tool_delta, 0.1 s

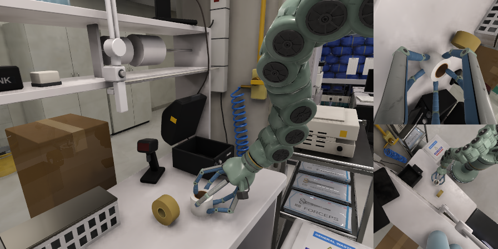R 45 441 591, -60 76 25, -34 -53 78, 58, tips 0 -35 190, 35 -11 191, 20 28 190, -21 30 191, -33 -11 190. Camera 1331, -1 31 95, 100 3 0

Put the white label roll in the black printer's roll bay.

R504504495500500500485t500508498i486505496m494492498r509487496l512504497
